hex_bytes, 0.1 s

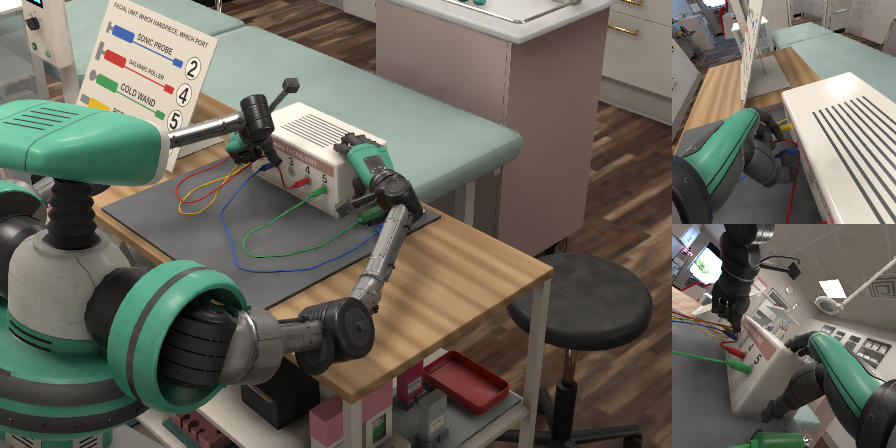R 3 940 1712, -28 66 70, -26 -75 61, 96, tips 15 -12 123, 21 106 124, 4 106 125, -13 107 122, -28 104 102. L -161 955 1809, 32 89 32, 70 0 -71, 12, tips 17 -28 107, 17 -67 108, 6 -44 74, -10 -40 66, -21 -39 60. Base. Camera 1037, -1 52 85, 100 2 0

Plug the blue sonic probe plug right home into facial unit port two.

80080080080080080013C8008008008008008008008008008008008008008008007F88058187FF81881BE3680581F7F980F8477E78008007F27FE8007F28018007F0800800800
